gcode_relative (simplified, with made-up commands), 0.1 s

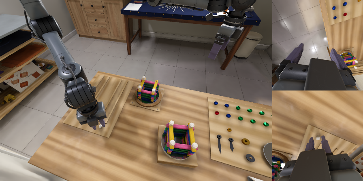R 409 -310 55, 0 0 -100, -46 -89 0, 28. L 594 270 220, 0 0 -100, 0 -100 0, 94. Base. Camera 705 -351 556, -48 44 -76, 70 71 -3

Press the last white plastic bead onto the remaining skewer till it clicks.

T1 G91 G1 X-1.3 Y0.5 Z-3.0 A-1.2 B-2.4 C0.0 S27.6
